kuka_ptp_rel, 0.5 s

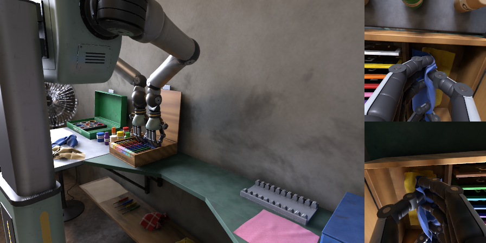R joints 79 -8 -118 73 -61 -7 -4, 478 83 55, 7 0 -100, -99 7 -7, 0, tips 0 -12 144, 23 -2 145, 0 4 147, -23 -3 145. L joints 82 35 -120 99 -54 -15 -33, 480 195 53, 7 -1 -100, 99 -9 7, 0, tips 0 11 144, 23 3 145, 0 -6 147, -23 2 145. Torso joints 885. Base. Camera -290 -741 454, 74 63 -24, 65 -76 2

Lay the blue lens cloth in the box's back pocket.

R: PTP_REL {A1 -0.96, A2 -1.07, A3 -2.32, A4 -2.40, A5 2.48, A6 -4.42, A7 -0.78}
L: PTP_REL {A1 -1.78, A2 -0.21, A3 -0.46, A4 -1.42, A5 4.63, A6 -5.29, A7 -1.83}
